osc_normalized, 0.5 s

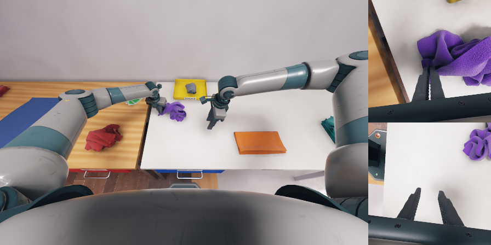R 492 -142 983, 0 10 -100, 100 -1 0, 44. L 702 181 818, 14 -3 -99, -18 -98 0, 5. Base. Head 0 57. Camera 125 -1 1567, 54 0 -84, 0 -100 0

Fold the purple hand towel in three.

[0.000, -0.002, 0.000, 0.000, 0.000, 0.000, 0.31, 0.005, -0.004, 0.000, -0.008, -0.005, -0.001, 1.00, 0.000, 0.000, 0.000, 0.000, 0.000]
